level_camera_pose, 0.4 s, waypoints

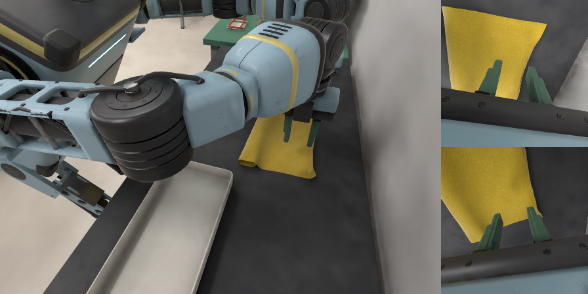R 177 374 396, 8 100 -4, 93 -9 -37, 40. L 244 372 562, 9 100 -4, 92 -10 -37, 40. Camera 444, 1 71 70, 100 -1 0
R544593349508600496593491463040 L561593390509600496592490463040

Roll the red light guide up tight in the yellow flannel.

R524597362500600500593500463040 L538597395500600499593500463040
